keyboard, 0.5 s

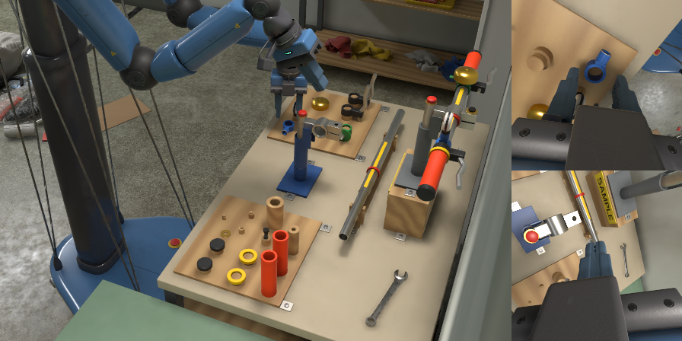R 131 774 1227, 56 83 -7, 71 -52 -47, 0. L 77 1028 1485, 0 100 -3, -100 0 8, 44. Base. Camera 1088, -1 64 77, 100 1 0

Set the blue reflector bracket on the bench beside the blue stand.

R> z5 L> f7 w2 i1 e1 j1
